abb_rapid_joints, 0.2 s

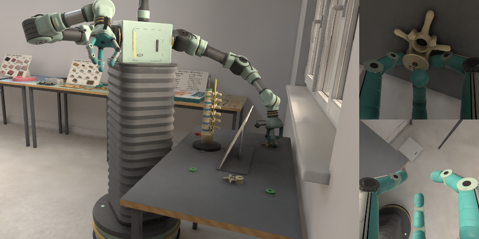R joints 88 60 -67 123 106 -121 -139, 527 -328 436, 57 -14 -81, -49 -85 -20, 44, tips 0 -30 147, 26 15 147, -26 15 147. L joints 52 63 -91 54 108 -40 0, 474 611 14, 29 5 -96, -96 -1 -29, 33, tips 0 25 136, 23 -17 148, 18 11 95. Torso joints 448. Base. Camera 1597 -572 523, -86 45 -25, 45 89 5
T_ROB_R: MoveAbsJ [87.7,60.2,-67.2,123.1,106.0,-120.5,-139.2], vmax, fine, tool0;
T_ROB_R: g_MoveTo 43.9;
T_ROB_R: Set_thumb [0.0,-30.2,146.8];
T_ROB_R: Set_index [26.0,15.0,146.6];
T_ROB_R: Set_middle [-25.6,15.0,146.8];
T_ROB_L: MoveAbsJ [51.7,62.6,-90.9,54.0,108.1,-39.7,0.0], vmax, fine, tool0;
T_ROB_L: g_MoveTo 33.2;
T_ROB_L: Set_thumb [0.0,24.9,136.3];
T_ROB_L: Set_index [22.6,-17.1,147.6];
T_ROB_L: Set_middle [17.6,10.6,95.4];
Set_torso [448.0];
Set_base [0.0,0.0,0.0];

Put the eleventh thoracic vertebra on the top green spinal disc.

T_ROB_R: MoveAbsJ [87.7,60.3,-67.2,123.2,106.0,-120.5,-139.2], vmax, fine, tool0;
T_ROB_R: g_MoveTo 44.1;
T_ROB_R: Set_thumb [0.0,-29.9,146.6];
T_ROB_R: Set_index [26.0,15.1,146.5];
T_ROB_R: Set_middle [-25.8,15.2,146.9];
T_ROB_L: MoveAbsJ [54.2,65.6,-91.6,59.1,105.7,-41.6,3.8], vmax, fine, tool0;
T_ROB_L: g_MoveTo 18.6;
T_ROB_L: Set_thumb [0.0,19.9,133.8];
T_ROB_L: Set_index [16.9,-9.3,145.7];
T_ROB_L: Set_middle [17.5,10.6,95.4];
